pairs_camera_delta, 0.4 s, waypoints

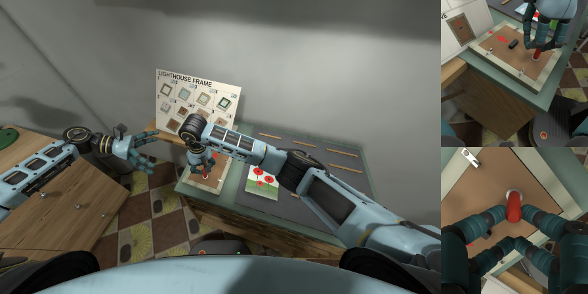R -74 80 595, 1 59 81, -90 36 -25, 10, tips 19 -14 130, 19 13 130, -19 5 128, -19 -6 128. L -239 16 551, 89 16 43, 22 68 -70, 112, tips 19 88 117, 19 -88 117, -19 -88 118, -19 87 118. Base. Camera 603, 0 -60 -80

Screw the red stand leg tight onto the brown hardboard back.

R: position x=+6 y=-1 z=+2 rotation rx=+0.0 ry=+12.7 rz=+17.0 grip=+2 thumb thumb_x=+0 thumb_y=-2 thumb_z=+0 index index_x=+0 index_y=+2 index_z=+0 middle middle_x=+0 middle_y=+2 middle_z=+0 ring ring_x=+0 ring_y=-2 ring_z=+0 | L: position x=+0 y=+0 z=+0 rotation rx=+0.0 ry=+0.0 rz=+0.0 thumb thumb_x=+0 thumb_y=+0 thumb_z=+0 index index_x=+0 index_y=+0 index_z=+0 middle middle_x=+0 middle_y=-1 middle_z=-1 ring ring_x=+0 ring_y=+1 ring_z=-1 | base forward=+0 left=+0 turn_left=+0.0
